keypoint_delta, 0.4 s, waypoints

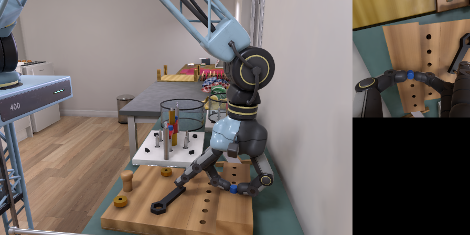R 124 342 556, -5 100 2, -92 -6 38, 13, tips 0 -21 157, 30 118 163, 0 15 159, -30 117 164. Camera 406, 0 29 96, 100 1 0

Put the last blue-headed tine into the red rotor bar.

R500480500488500505511501495t500504499i500491507m500493497r500490507
